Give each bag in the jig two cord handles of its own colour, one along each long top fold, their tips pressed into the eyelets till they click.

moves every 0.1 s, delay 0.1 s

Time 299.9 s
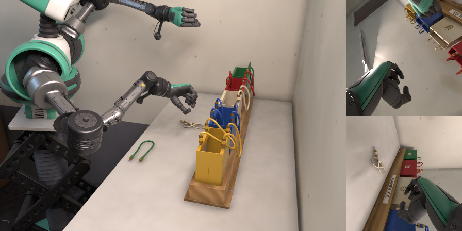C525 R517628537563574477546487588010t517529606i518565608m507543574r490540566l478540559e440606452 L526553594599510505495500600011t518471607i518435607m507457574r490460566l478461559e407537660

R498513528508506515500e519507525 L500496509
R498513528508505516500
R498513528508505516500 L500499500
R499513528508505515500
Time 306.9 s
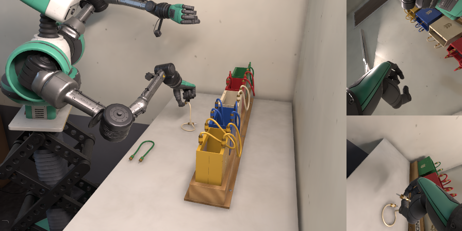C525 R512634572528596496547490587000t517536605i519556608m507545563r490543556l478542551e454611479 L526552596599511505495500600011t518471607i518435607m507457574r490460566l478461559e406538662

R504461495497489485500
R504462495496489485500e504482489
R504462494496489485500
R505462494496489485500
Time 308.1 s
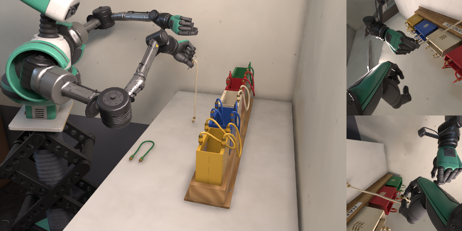C525 R520588566578562508497490599000t517536605i519556608m507545563r490543556l478542551e456594468 L524567594598511484517500599011t518471607i518435607m507457574r490460566l478461559e413571672

R506464493497490486500 L495542490499519499500e510555495
R506463493497489485500 L496541486499520500500e513551488
R507462493496489485500 L497541483500520500500e516549481
R507463493496489485500 L498539478500520500500e519544475
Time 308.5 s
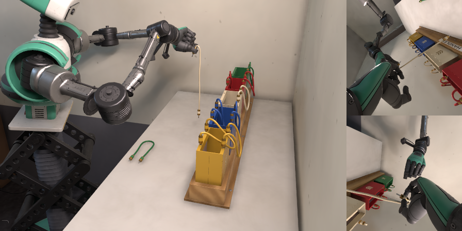C525 R523573564588544518481497598000t517536605i519556608m507545563r490543556l478542551e455589465 L522585589590511457543500590011t518471607i518435607m507457574r490460566l478461559e418592668

R506462493496489485500 L499534471500520500500e523539468
R506463493496489485500 L500527467500519500500e526533463
R505468495497491487500 L501517468500516500500e524522464
R503475497498492489500 L501510473500513500500e520513468
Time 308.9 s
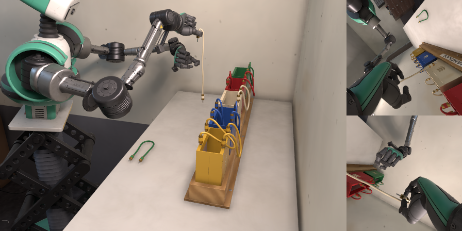C525 R526555561592524531466509594000t517536605i519556608m507545563r490543556l478542551e456585465 L522599575573510432568500573011t518471607i518435607m507457574r490460566l478461559e428606654

R501482499498495493500 L501503480500509500500e515506476
R500488499499497495500 L501501487500506500500e510503484
R499494500 L500500494e505501492
R500498500 L500500498
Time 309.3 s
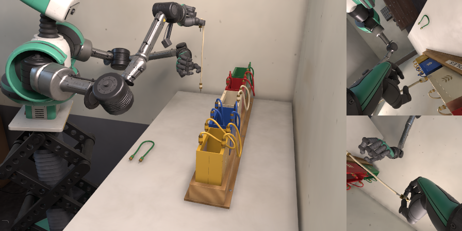C525 R526549561592518536462513591000t517536605i519556608m507545563r490543556l478542551e456583466 L522600568566510425575500566011t518471607i518435607m507457574r490460566l478461559e433608646

hold
hold
hold
hold
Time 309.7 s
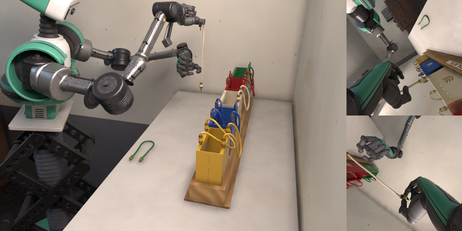C525 R526549561592518536462513591000t517536605i519556608m507545563r490543556l478542551e456583466 L522600568566510425575500566011t518471607i518435607m507457574r490460566l478461559e433608646

hold
L501499500
hold
L500500500
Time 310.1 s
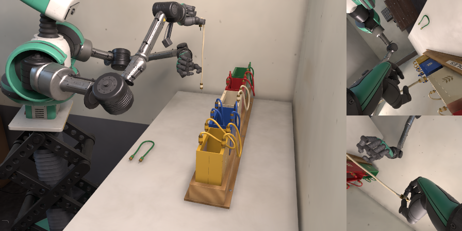C525 R527549561592518536462513591000t517536605i519556608m507545563r490543556l478542551e456583466 L522600568566510425575500566011t518471607i518435607m507457574r490460566l478461559e433607646

hold
hold
hold
hold
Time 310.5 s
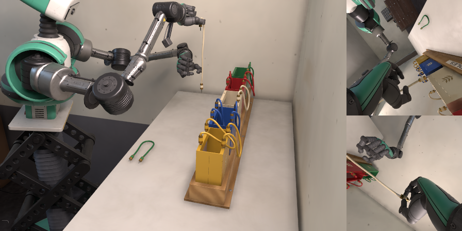C525 R527549561592518536462513591000t517536605i519556608m507545563r490543556l478542551e456583466 L522600568566510425575500566011t518471607i518435607m507457574r490460566l478461559e433608646

hold
hold
hold
Rt503513494
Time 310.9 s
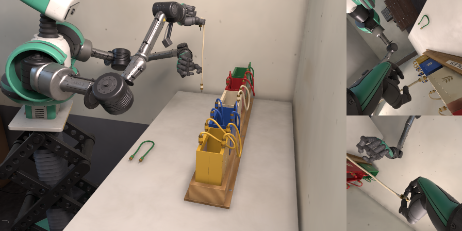C525 R527549561592518536462513591000t517536605i519556608m507545563r490543556l478542551e456583466 L522600568566510425575500566011t518471607i518435607m507457574r490460566l478461559e433608646

hold
hold
hold
hold
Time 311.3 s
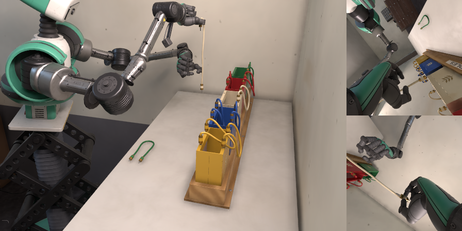C525 R527549561592518536462513591000t518536606i519556608m507545563r490543556l478542551e456583466 L522600568566510425575500566011t518471607i518435607m507457574r490460566l478461559e433608646

L502508497500500498500e500508493
L505517493499500496500e501515486
L508522489498500495500
L510522488498500494500
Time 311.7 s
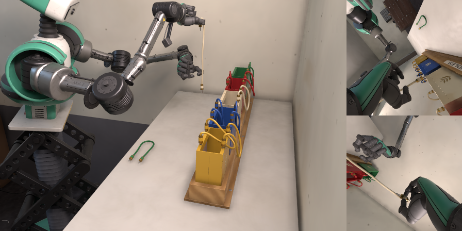C525 R526549561592518536462513591000t518536606i519556608m507545563r490543556l478542551e456583466 L524604566566507425575498566011t518471607i518435607m507457574r490460566l478461559e433612641

L509517489
L508512490
L506506492500500499500
L504504494
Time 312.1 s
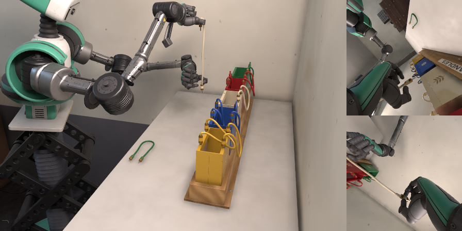C525 R527549561592518536462513591000t518536606i519556608m507545563r490543556l478542551e456583466 L528611562566503425575495566011t518471607i518435607m507457574r490460566l478461559e436613635

hold
L501500500
hold
hold
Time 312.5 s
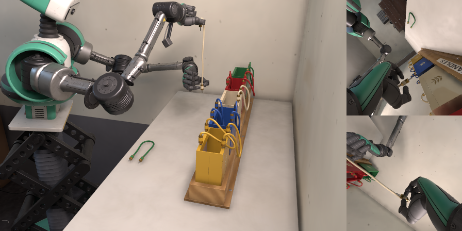C525 R527549561592518536462513591000t518536606i519556608m507545563r490543556l478542551e456583466 L528612561566503425575495566011t518471607i518435607m507457574r490460566l478461559e436613635

hold
hold
L500500498
L500500496
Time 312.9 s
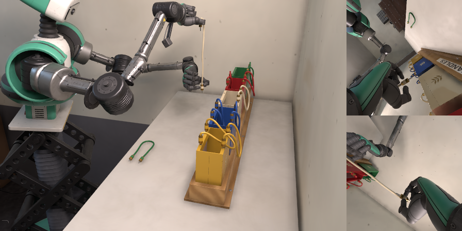C525 R527549561592518536462513591000t518536606i519556608m507545563r490543556l478542551e456583466 L529612561566503425575495566011t518471607i518435607m507457574r490460566l478461559e436613634

L499499496
L499499497
hold
hold
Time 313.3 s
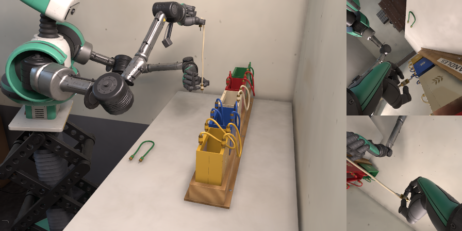C525 R527549561592518536462513591000t518536606i519556608m507545563r490543556l478542551e456583466 L528612559566503425575495566011t518471607i518435607m507457574r490460566l478461559e436613634

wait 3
Lt499495500i500504501
hold
Li501505500
Rt501513494i503486491 Lt500498500i501506500
